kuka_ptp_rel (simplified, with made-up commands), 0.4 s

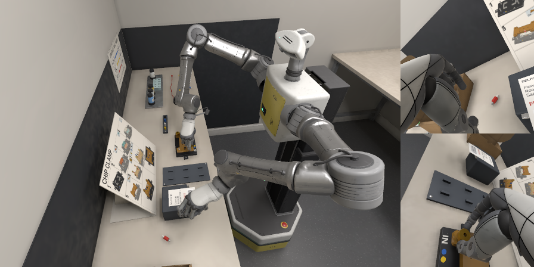R joints 112 43 -132 109 -48 1 156, 524 -7 53, 0 0 -100, 38 92 0, 10, tips 16 33 134, 18 70 134, 7 49 67, -12 47 60. L joints 113 95 -122 128 -145 58 -81, 565 419 143, 32 11 -94, -89 -32 -34, 34, tips 14 -16 125, 16 -86 127, 7 -47 80, -11 -43 71. Torso joints 730. Base. Camera 572 818 891, -9 -73 -67, -99 14 -2

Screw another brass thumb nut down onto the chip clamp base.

R: PTP_REL {A1 -2.33, A2 1.36, A3 3.08, A4 -0.98, A5 -0.89, A6 3.18, A7 -2.73}
R: GRIP(9.6)
R: SET_thumb({thumb_x -0.5, thumb_y -2.1, thumb_z -0.1})
R: SET_index({index_x -0.1, index_y 0.2, index_z 0.0})
L: PTP_REL {A1 0.01, A2 -0.11, A3 0.03, A4 -0.01, A5 0.05, A6 0.08, A7 0.03}
L: GRIP(34.1)
